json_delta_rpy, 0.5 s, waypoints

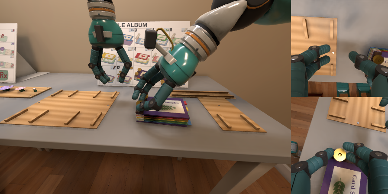R 406 -3 58, 10 63 -77, 98 7 19, 18, tips 0 -19 145, 12 14 145, -12 19 147. L 503 82 85, -1 0 -100, -12 -99 0, 33, tips 0 26 145, 12 -25 146, -12 -25 146. Base. Head -3 30. Camera 198 -5 188, 87 -4 -50, -5 -100 0

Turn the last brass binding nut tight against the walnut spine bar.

{"right": {"position": {"x": 1.1, "y": -4.2, "z": 13.5}, "rotation": {"roll": 0.3, "pitch": 0.3, "yaw": -0.5}, "grip": 0.36, "thumb": {"thumb_x": 0.0, "thumb_y": -16.1, "thumb_z": 0.0}, "index": {"index_x": 0.0, "index_y": 18.2, "index_z": 1.0}, "middle": {"middle_x": 0.0, "middle_y": 15.2, "middle_z": 0.0}}, "left": {"position": {"x": -0.1, "y": -0.3, "z": 0.4}, "grip": 0.26, "thumb": {"thumb_x": 0.0, "thumb_y": -0.4, "thumb_z": 0.7}, "index": {"index_x": 0.0, "index_y": 0.2, "index_z": 0.5}, "middle": {"middle_x": 0.0, "middle_y": -0.3, "middle_z": 0.0}}, "base": {"forward": 0.1, "left": 0.1, "turn_left": 0.0}}
